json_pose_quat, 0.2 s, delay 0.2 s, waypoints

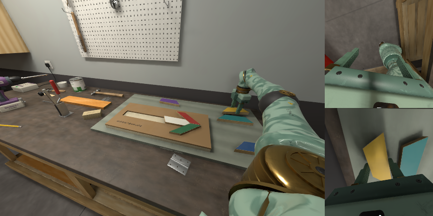R 277 -804 48, -1 -1 -100, -69 73 0, 52. L 376 317 214, 0 0 -100, 0 -100 0, 110. Base. Head -43 31. Camera 166 -62 416, 62 -58 -52, -68 -73 0
{"right": {"position": [0.277, -0.804, 0.048], "rotation": [0.005, 0.369, -0.930, 0.002], "gripper": 0.052}, "left": {"position": [0.376, 0.317, 0.214], "rotation": [0.001, -1.000, 0.000, 0.000], "gripper": 0.110}, "base": [0.000, 0.000, 0.000], "head": [-0.752, 0.545]}

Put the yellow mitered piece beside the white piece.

{"right": {"position": [0.306, -0.762, 0.102], "rotation": [0.006, 0.368, -0.930, 0.004], "gripper": 0.042}, "left": {"position": [0.377, 0.318, 0.214], "rotation": [0.000, -1.000, -0.001, 0.000]}}
